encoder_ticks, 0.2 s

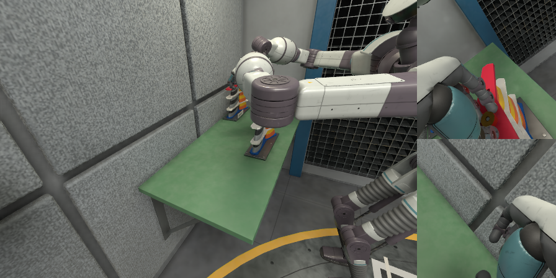R joints 104 65 -65 115 69 -76 38, 713 -298 1123, -1 0 -100, 99 17 -1, 31, tips 24 22 136, 24 94 138, 9 54 93. L joints 115 18 -85 99 109 -62 -32, 572 -213 1071, 0 -1 -100, 34 94 -1, 18, tips 23 -36 152, 36 -75 155, 6 -73 155. Torso joints 456. Base. Camera 545 826 1422, 29 -82 -49, -95 -29 -8
3231,2792,1313,3353,2835,1178,2484,31,24,22,136,24,94,138,9,54,93,3356,2248,1079,3179,3289,1346,1684,18,23,-36,152,36,-75,155,6,-73,155,456,0,0,2048

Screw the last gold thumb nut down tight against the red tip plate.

3231,2792,1313,3353,2835,1179,2484,31,24,22,136,24,94,138,9,54,93,3357,2247,1078,3178,3286,1345,1686,33,22,-30,152,36,-85,154,7,-86,154,456,0,0,2048
